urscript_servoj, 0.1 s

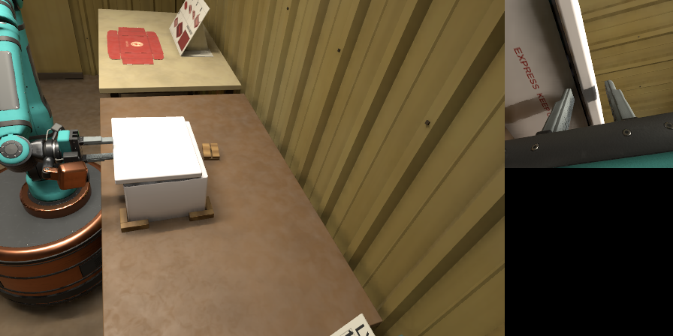R joints 79 -18 142 92 85 -35, 348 -315 182, 99 10 -3, 3 1 100, 46. Base. Camera 482 -1108 810, 28 71 -65, 96 -23 15
servoj([1.3786, -0.3069, 2.4769, 1.6033, 1.4781, -0.6035])
rq_move(148)
set_base([0.000, 0.000, 0.0000])

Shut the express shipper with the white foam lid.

servoj([1.4138, -0.3142, 2.4733, 1.5945, 1.5149, -0.5933])
